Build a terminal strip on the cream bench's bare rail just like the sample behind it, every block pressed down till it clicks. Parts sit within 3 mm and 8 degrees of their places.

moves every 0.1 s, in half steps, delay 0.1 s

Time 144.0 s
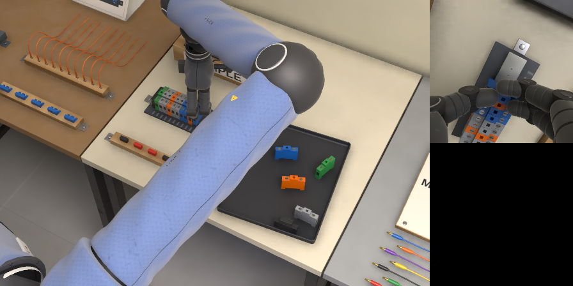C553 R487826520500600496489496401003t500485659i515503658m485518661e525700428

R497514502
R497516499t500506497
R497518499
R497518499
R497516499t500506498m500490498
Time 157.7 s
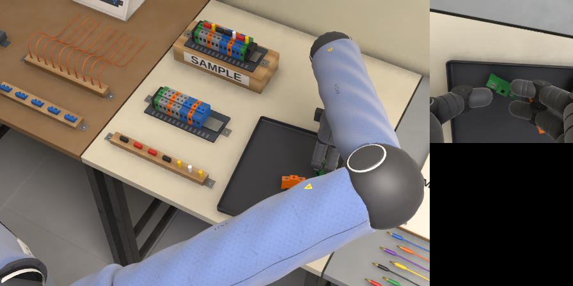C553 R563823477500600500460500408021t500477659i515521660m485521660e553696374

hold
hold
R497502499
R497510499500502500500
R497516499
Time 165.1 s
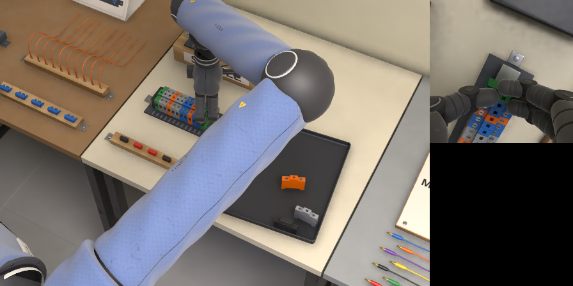C553 R492826517500600497488497401004t500485659i515504658m485518662e529699424

R500474493500504500500t500500499m500500499
R508474478502512499500t500499500i500502500m500502500
R517484463503520498500t500494501i500511501m500507500
R526494448503528498500t500486501i500520501m500513499
R531498437505534497500t500489501i500518502m500508499e547506436
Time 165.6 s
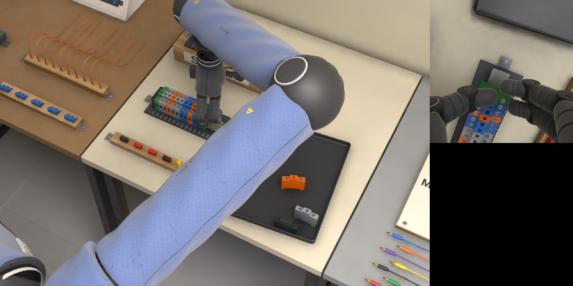C553 R495822512501600499478499402012t500482659i515510658m485521662e532697419

R532500432506538498500t500493500m500503499e547506429
R534498431506538498500t500498499i500505501
R534498431506538498500
R534498431506538498500
R532500432504538500500i500501500
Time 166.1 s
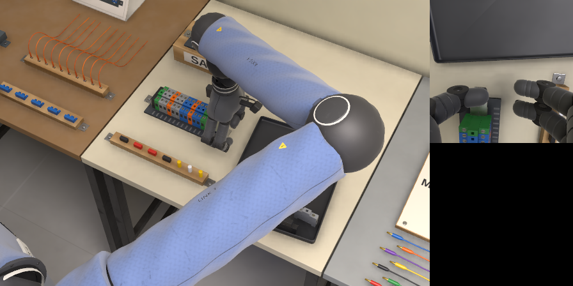C553 R504822494503600504447505416031t500472658i515525660m485527660e544699399

R532498432504538500500
R532498432504536500500e533508422
R532498432506536498500e531508418
R532498432507538500500e528512418
R534498431506538501500
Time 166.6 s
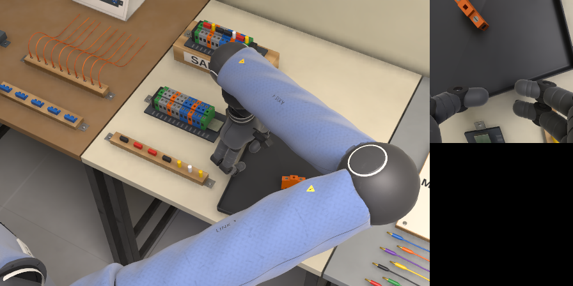C553 R513822478505600508424509436032t500472658i515526660m485526660e553701379

R534498431506538501500
R534498431507538503500
R532498432508538502500
R532498432508536502500e514516408
R532498432507536503500
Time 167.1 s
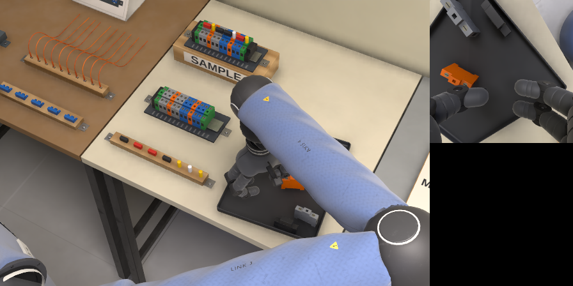C553 R523822458507599514405511470032t500472658i515526660m485526660e560705355

R532496432507536503500
R532498432507538503500
R533498433507536503500
R527500442507532503500e499520413
R521504455507524503500
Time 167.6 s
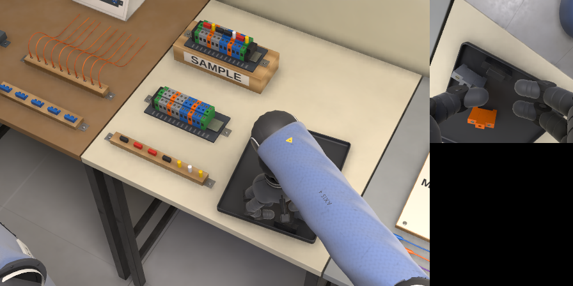C553 R532822442509598518400509500032t500472658i515526660m485526660e562711330

R510508475503514501500
R504512488500508500500
R499508498
hold
hold
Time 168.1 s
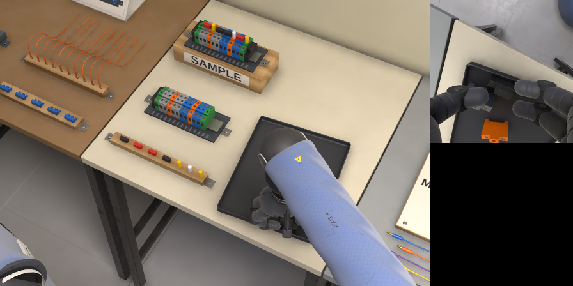C553 R535825436510598519401507513032t500472658i515526660m485526660e562714321

R497498499
hold
R497504502
R495510503500502500500
R495516503
R495516503500502500500
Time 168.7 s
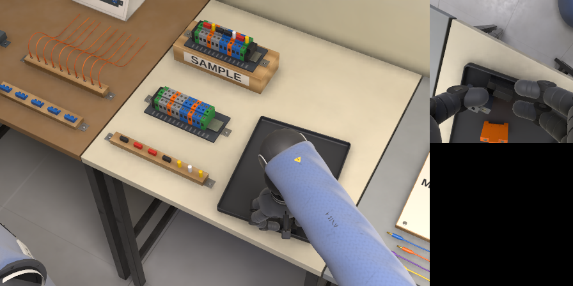C553 R535827436510598519401507514032t500472658i515526660m485526660e562714322

R497512502
R497510499
R497506499
R497502499
hold
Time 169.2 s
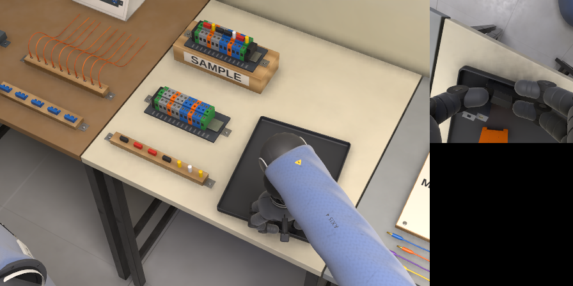C553 R535830436510598519401507514032t500472658i515526660m485526660e563716323

hold
Rt500505500i500496500m500495500
Ri500495500
Rt500504500i500495500m500495500
Rt500503500i500495500m500494500
Rt500498500i500495500m500499499
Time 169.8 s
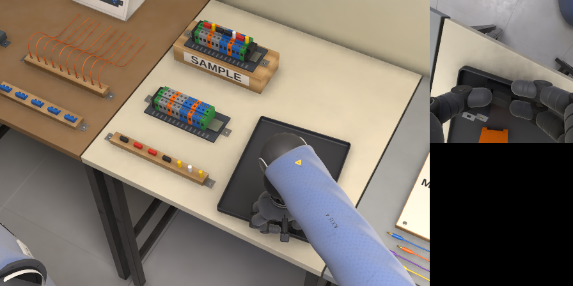C553 R535830436510598519401507514023t500476659i515521660m485522661e563716323

Ri500495500m500500499
Ri500495500
Ri500495500
Ri500495500
Ri500495500
